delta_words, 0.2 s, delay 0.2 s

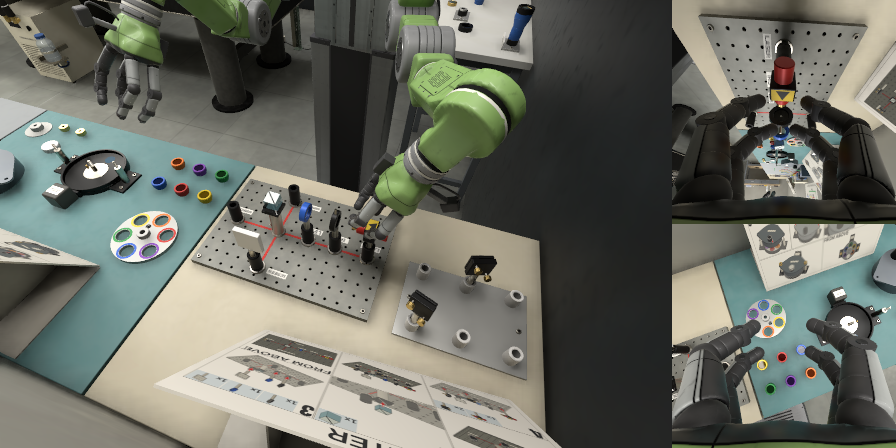R -386 345 539, -39 79 -48, -77 0 64, 50, tips 18 -33 147, 18 33 147, -18 33 147, -18 -33 147. L 57 438 359, -42 90 14, -31 0 -95, 38, tips 18 26 147, 18 -28 147, -18 -14 144, -18 15 144. Base. Camera 586, 1 79 62, 100 -1 0

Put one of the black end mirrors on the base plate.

R right 0 open 1t500500500i500500500m500500500r500500500 L right 12 up 19 near 21 ccw 35 tipleft 7 open 21t500512500i500492500m500478502r500521503 B500500500
